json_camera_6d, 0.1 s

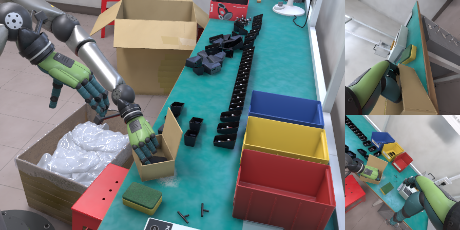R -214 -23 819, -4 82 57, 100 5 0, 96, tips 15 -12 123, 21 106 124, 4 106 125, -13 107 122, -28 104 102. L -67 143 1084, 44 83 34, -12 -31 94, 27, tips 15 -17 124, 15 -73 126, 6 -45 63, -10 -42 56, -22 -42 51. Camera 768, 4 -82 -57
{"right": {"position": [-0.214, -0.023, 0.819], "rotation": [0.033, -0.567, 0.823, 0.999, 0.053, -0.004], "gripper": 0.096, "thumb": [0.015, -0.012, 0.123], "index": [0.021, 0.106, 0.124], "middle": [0.004, 0.106, 0.125], "ring": [-0.013, 0.107, 0.122], "little": [-0.028, 0.104, 0.102]}, "left": {"position": [-0.067, 0.143, 1.084], "rotation": [-0.889, 0.457, 0.037, -0.123, -0.314, 0.941], "gripper": 0.027, "thumb": [0.015, -0.017, 0.124], "index": [0.015, -0.073, 0.126], "middle": [0.006, -0.045, 0.063], "ring": [-0.010, -0.042, 0.056], "little": [-0.022, -0.042, 0.051]}}

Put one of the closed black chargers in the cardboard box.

{"right": {"position": [-0.214, -0.023, 0.819], "rotation": [0.033, -0.567, 0.823, 0.999, 0.053, -0.003], "gripper": 0.096, "thumb": [0.015, -0.012, 0.123], "index": [0.021, 0.106, 0.124], "middle": [0.004, 0.106, 0.125], "ring": [-0.013, 0.107, 0.122], "little": [-0.028, 0.104, 0.102]}, "left": {"position": [-0.067, 0.135, 1.079], "rotation": [-0.889, 0.457, 0.037, -0.122, -0.314, 0.942], "gripper": 0.027, "thumb": [0.015, -0.017, 0.124], "index": [0.015, -0.073, 0.126], "middle": [0.006, -0.045, 0.063], "ring": [-0.010, -0.042, 0.056], "little": [-0.021, -0.042, 0.051]}}
